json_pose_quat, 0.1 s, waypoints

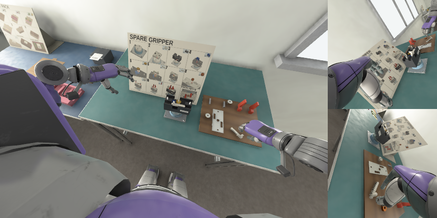R 320 -306 907, 24 -19 -95, 63 78 0, 13, tips 15 27 125, 15 66 125, 6 44 75, -10 41 66. L 355 274 1027, 26 -23 -94, -71 61 -35, 74, tips 15 -2 125, 21 -91 126, 4 -92 125, -13 -92 122. Base. Head 15 61. Camera 84 17 1403, 47 13 -87, 26 -97 0
{"right": {"position": [0.320, -0.306, 0.907], "rotation": [0.146, 0.329, 0.932, -0.051], "gripper": 0.013, "thumb": [0.015, 0.027, 0.125], "index": [0.015, 0.066, 0.125], "middle": [0.006, 0.044, 0.075], "ring": [-0.010, 0.041, 0.066]}, "left": {"position": [0.355, 0.274, 1.027], "rotation": [0.072, -0.410, 0.895, -0.160], "gripper": 0.074, "thumb": [0.015, -0.002, 0.125], "index": [0.021, -0.091, 0.126], "middle": [0.004, -0.092, 0.125], "ring": [-0.013, -0.092, 0.122]}, "base": [0.000, 0.000, 0.000], "head": [0.262, 1.065]}

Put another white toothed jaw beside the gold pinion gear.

{"right": {"position": [0.320, -0.306, 0.889], "rotation": [0.149, 0.323, 0.933, -0.050], "gripper": 0.008, "thumb": [0.015, 0.032, 0.125], "index": [0.015, 0.063, 0.125]}, "left": {"position": [0.355, 0.275, 1.027], "rotation": [0.074, -0.412, 0.894, -0.159], "gripper": 0.075, "thumb": [0.015, -0.001, 0.125], "index": [0.021, -0.092, 0.126], "ring": [-0.013, -0.093, 0.122]}, "head": [0.261, 1.060]}
